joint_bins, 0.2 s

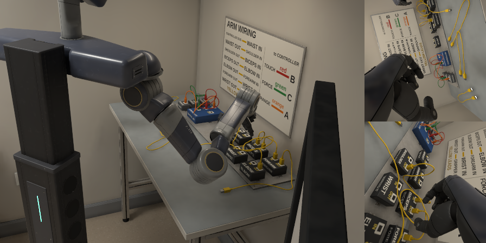R joints 87 53 -67 97 67 -69 -57, 488 -438 970, 32 -31 -90, 74 67 3, 19, tips 15 23 124, 15 71 125, 6 44 74, -10 40 66, -21 39 59. L joints 61 22 -31 122 69 -92 -104, 459 238 1053, 85 0 -53, -1 100 -1, 24, tips 17 -20 106, 17 -74 107, 6 -44 74, -10 -40 66, -21 -39 60. Torso joints 601. Base. Camera -825 -802 1637, 81 40 -43, 46 -89 3

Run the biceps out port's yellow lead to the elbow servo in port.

146 123 118 162 110 123 147 51 128 128 128 128 128 128 128 128 128 128 128 128 128 128 128 128 128 128 128 128 128 128 63 128 128 128 128 128 128 128 128 128 128 128 128 128 128 128 128 128 128 128
